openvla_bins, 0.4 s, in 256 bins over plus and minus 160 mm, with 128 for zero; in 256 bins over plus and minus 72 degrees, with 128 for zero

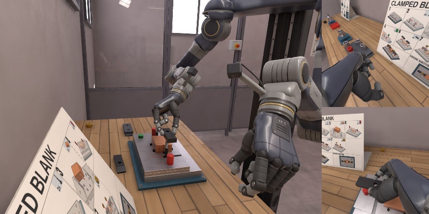R 20 77 666, 11 91 -40, -97 2 -22, 12, tips 16 28 124, 16 64 125, 7 45 63, -10 43 56, -22 41 51. L 132 135 371, -45 85 28, 9 -27 96, 22, tips 17 -21 106, 17 -72 108, 6 -44 74, -10 -41 66, -21 -39 59. Base. Camera 1212, 3 -96 -27

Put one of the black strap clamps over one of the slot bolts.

129 129 128 127 127 127 0 128 128 128 128 128 128 128 128 128 128 128 128 128 128 128 128 128 128 128 128 128 58 128 128 128 128 128 128 128 128 128 128 128 128 128 128 128 128 128 128
